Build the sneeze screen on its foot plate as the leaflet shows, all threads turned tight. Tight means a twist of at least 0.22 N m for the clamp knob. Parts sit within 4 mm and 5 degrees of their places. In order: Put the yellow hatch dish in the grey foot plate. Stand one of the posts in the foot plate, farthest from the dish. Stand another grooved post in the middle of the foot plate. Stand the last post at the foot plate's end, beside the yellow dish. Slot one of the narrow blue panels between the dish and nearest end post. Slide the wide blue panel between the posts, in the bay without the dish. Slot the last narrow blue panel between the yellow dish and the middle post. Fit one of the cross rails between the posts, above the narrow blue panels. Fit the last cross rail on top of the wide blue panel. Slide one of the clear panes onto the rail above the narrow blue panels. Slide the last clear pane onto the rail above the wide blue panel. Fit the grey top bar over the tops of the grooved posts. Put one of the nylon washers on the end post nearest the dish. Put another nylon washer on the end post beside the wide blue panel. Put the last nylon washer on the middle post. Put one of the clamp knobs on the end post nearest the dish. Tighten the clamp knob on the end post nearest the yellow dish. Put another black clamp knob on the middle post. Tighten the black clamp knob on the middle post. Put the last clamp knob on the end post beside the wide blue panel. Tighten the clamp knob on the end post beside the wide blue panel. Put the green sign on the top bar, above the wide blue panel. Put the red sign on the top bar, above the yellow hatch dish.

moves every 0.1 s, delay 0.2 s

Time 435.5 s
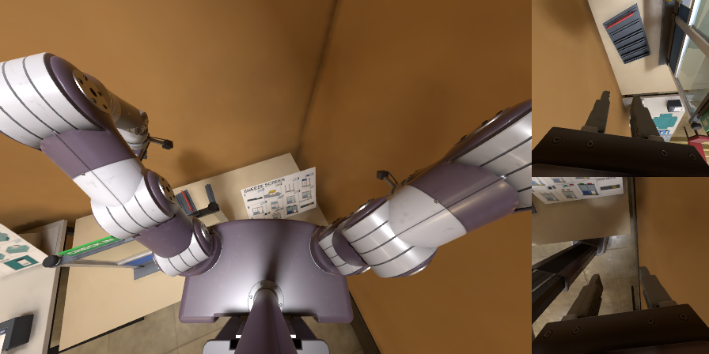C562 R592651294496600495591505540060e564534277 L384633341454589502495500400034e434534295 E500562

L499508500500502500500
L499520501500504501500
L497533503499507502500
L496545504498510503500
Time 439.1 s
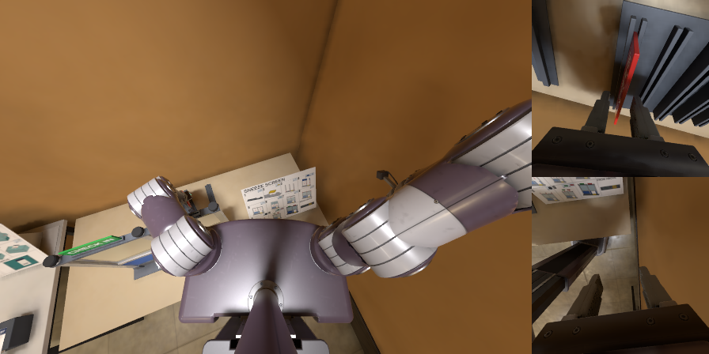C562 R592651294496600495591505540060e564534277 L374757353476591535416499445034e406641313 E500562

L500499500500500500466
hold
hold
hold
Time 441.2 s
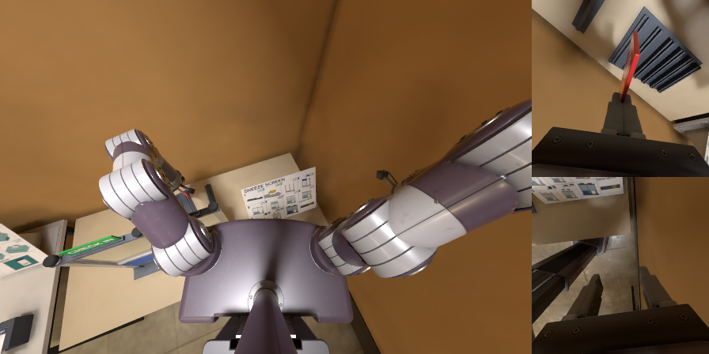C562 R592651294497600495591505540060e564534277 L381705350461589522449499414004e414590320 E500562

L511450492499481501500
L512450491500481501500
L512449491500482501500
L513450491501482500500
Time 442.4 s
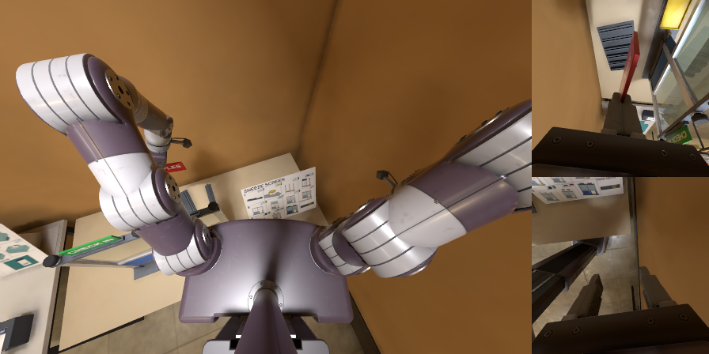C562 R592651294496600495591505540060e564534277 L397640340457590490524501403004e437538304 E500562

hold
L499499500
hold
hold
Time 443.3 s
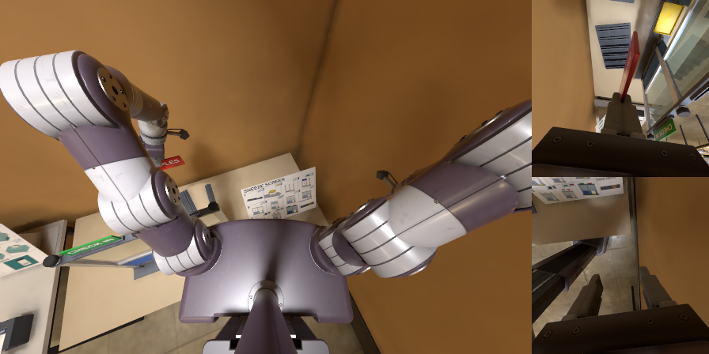C562 R592651294496600495591505540060e564534277 L399634339459590487531501405004e439535299 E500562

B453483500
B447481500
B443480500
B443480500
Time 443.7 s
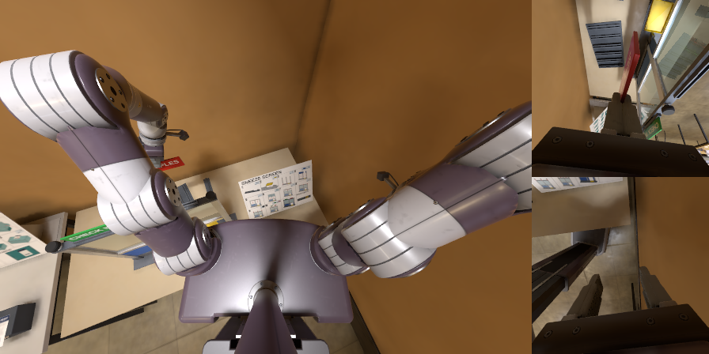C562 R592651292497600495592505540060e565534274 L399635338459590487531500405004e440534296 E500562

B446481500
B453483499
B461486499
B473490500
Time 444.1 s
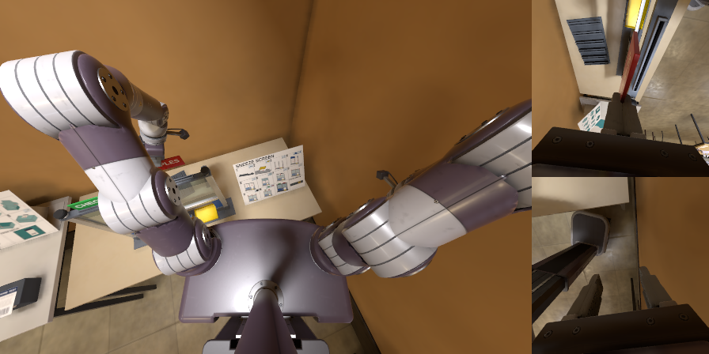C561 R592651295496600495591505540060e564534278 L399634340459590488531501405004e439535301 E500562

B486495500
hold
hold
hold
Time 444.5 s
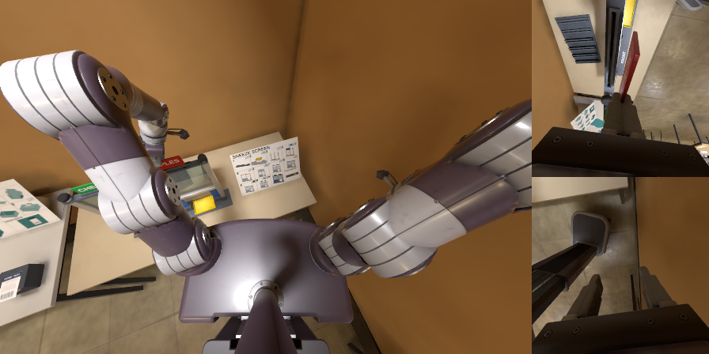C561 R592651295496600496591505540060e563534280 L398634340459590488531501405004e438535302 E500562

hold
hold
hold
hold
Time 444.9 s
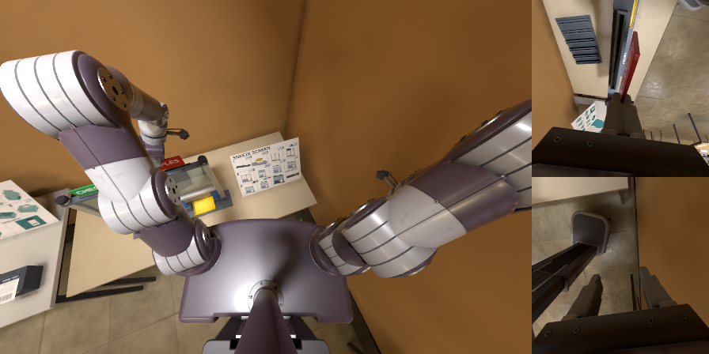C562 R592651293497600495591505540060e565534275 L399635339459590487531500405004e440535298 E500562

hold
hold
hold
L499504504
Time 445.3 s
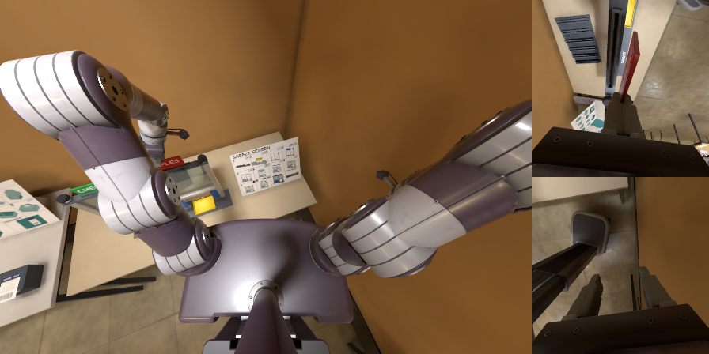C562 R592651294496600495591505540060e564534278 L399634340459590487531501405004e439535300 E500562

L498509508501499500500
L498513510501498500500
L498515511501498499500
L498512508
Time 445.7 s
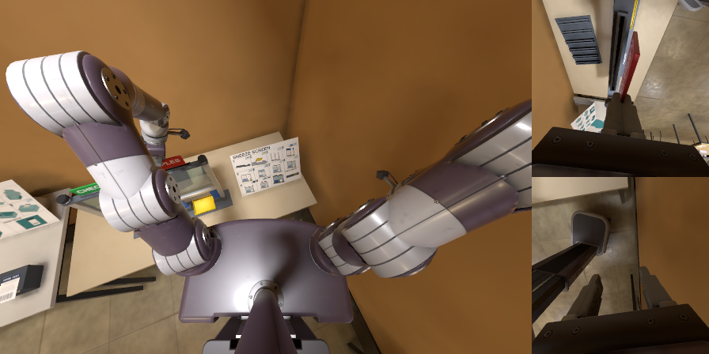C562 R592651294496600495591505540060e564534277 L398637342459590487532501405004e438536302 E500562

L499508504
L500504501
hold
hold
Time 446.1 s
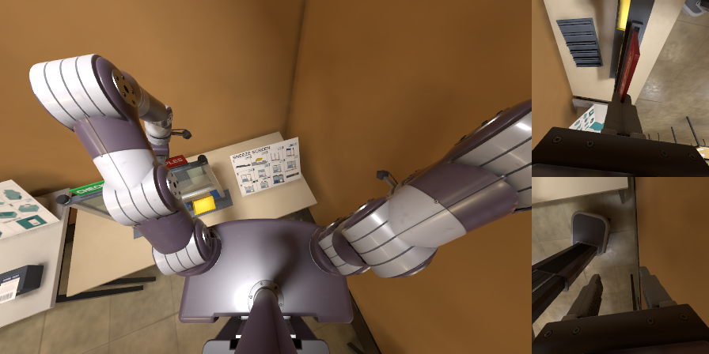C562 R592651294496600495591505540060e564534277 L398642345460591487534501406004e437540307 E500562

hold
L500501498
L501503497
L501506497
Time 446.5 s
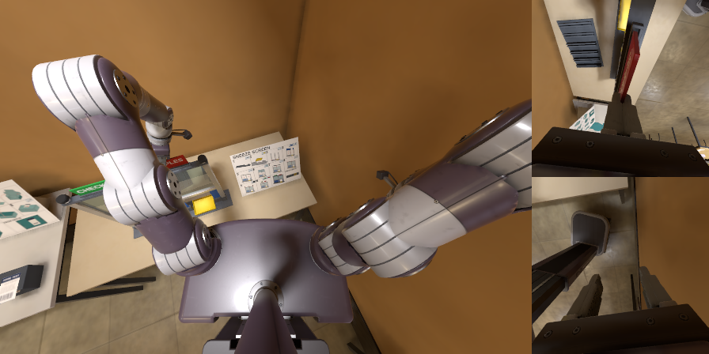C562 R592651294496600495591505540060e564534277 L398643345460591487533501406004e436540308 E500562

L500507498
L500507498
L500506499
L500503499
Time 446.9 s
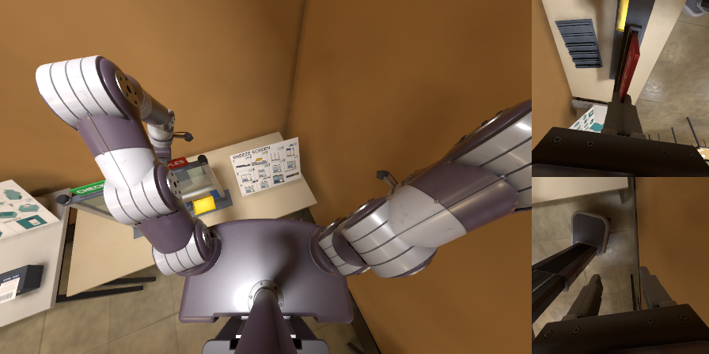C562 R592651294496600495591505540060e564534277 L398645345460591487534501406004e436541309 E500562

hold
hold
L500502499
L500502499500500500524
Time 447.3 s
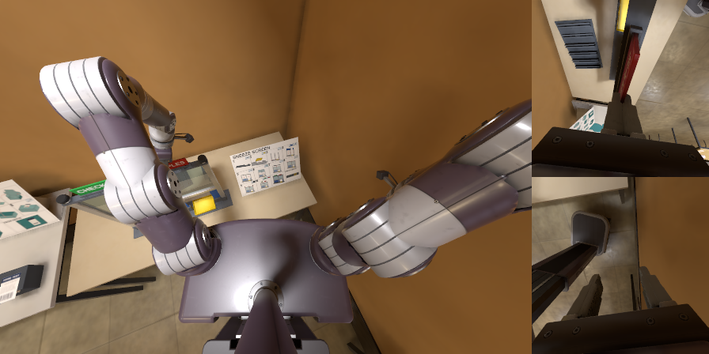C562 R592651294496600495591505540060e564534277 L398646345460591487534502406004e436542310 E500562

hold
hold
hold
L500497499
L500490498
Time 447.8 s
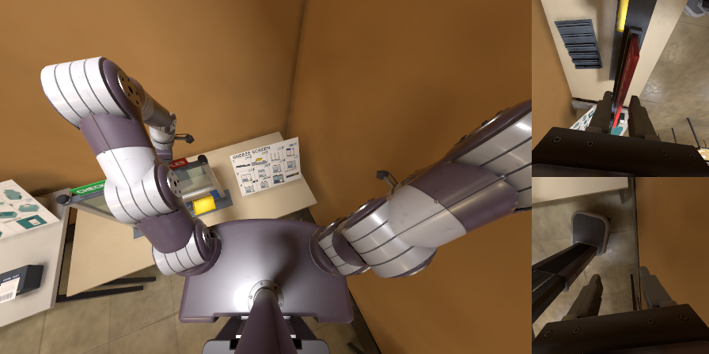C562 R592651294496600495591505540060e564534277 L398647345460591487534502406028e436542310 E500562

L500482498
L501475496
L503472492
L507475482
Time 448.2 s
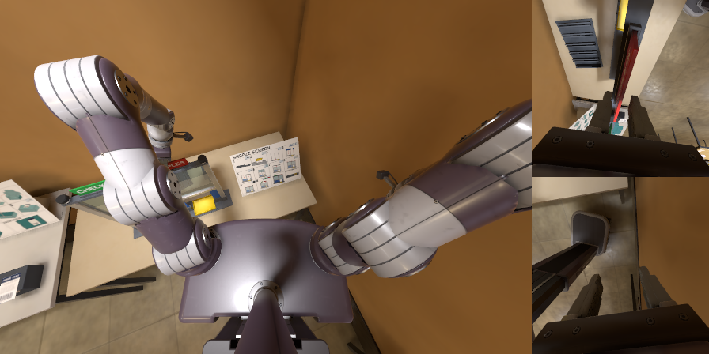C562 R592651294496600495591505540060e564534277 L398643345460591487534502406028e437540307 E500562

L510480471499499500500
L514485460
L517489453
L518492451
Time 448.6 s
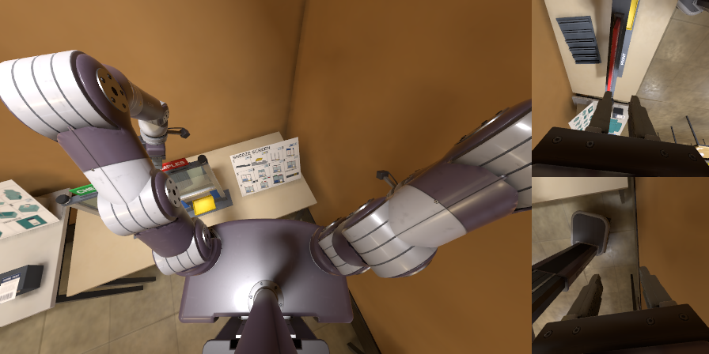C562 R592651294496600495591505540060e564534277 L401633337460591487534502406028e440534297 E500562

L517494453
L514497461
L510498471500500499500
L505499484
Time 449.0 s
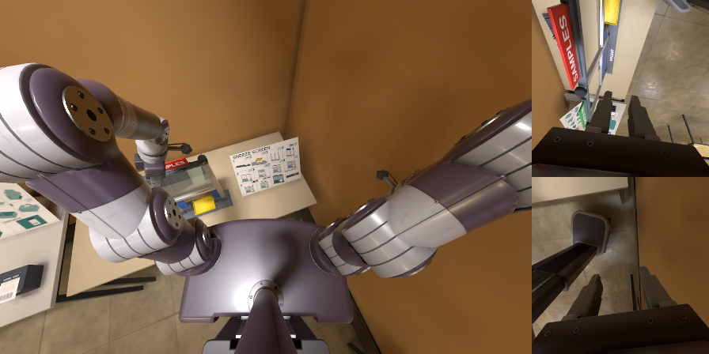C562 R592651294496600495591505540060e564534277 L407629320460591487534502406028e447528279 E500562

L501500495
hold
hold
hold
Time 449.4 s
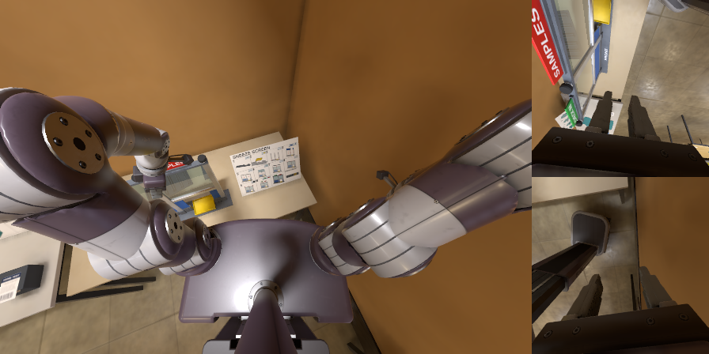C562 R592651294496600495591505540060e564534278 L411628310460591488534502406028e449527272 E500562

hold
hold
hold
hold
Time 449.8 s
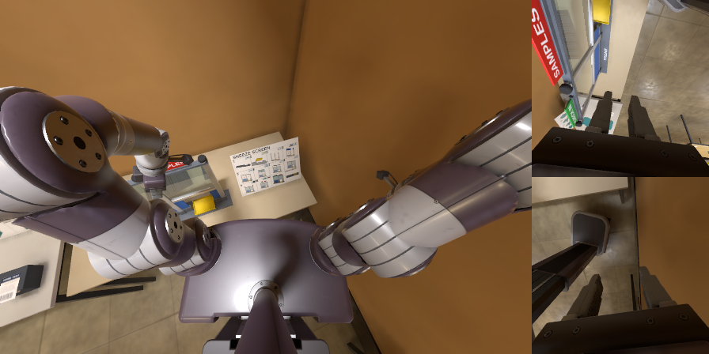C562 R592651294496600495591505540060e564534277 L411629310461591488534502406028e449527271 E500562

hold
hold
hold
hold
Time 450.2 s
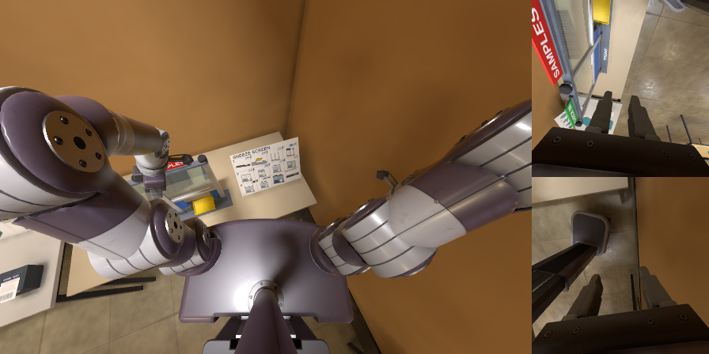C562 R592651294496600495591505540060e564534277 L411629310461591488534502406028e449527272 E500562

hold
hold
hold
hold
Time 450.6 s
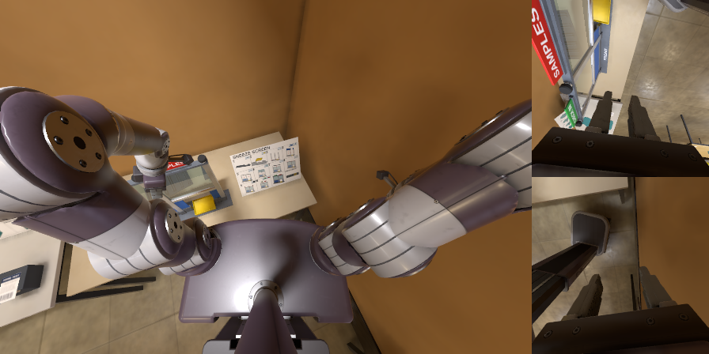C562 R592651294496600495591505540060e564534277 L411629310461591488534502406028e449527272 E500562

done
